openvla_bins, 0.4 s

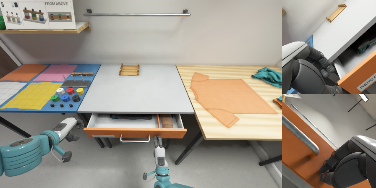R 89 255 627, 0 -48 88, 0 -88 -48, 0, tips 14 40 124, 22 49 125, 4 49 125. L -284 174 500, 0 54 84, -1 84 -54, 30, tips 15 -25 124, 21 -69 125, 4 -70 125. Base. Head 0 45. Camera 1293, 0 -71 -71

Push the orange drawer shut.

128 128 128 128 128 128 0 128 128 128 128 128 128 128 128 128 128 128 128 128 128 128 79 128 128 128 128 128 128 128 128 128 131 128 128 128 128
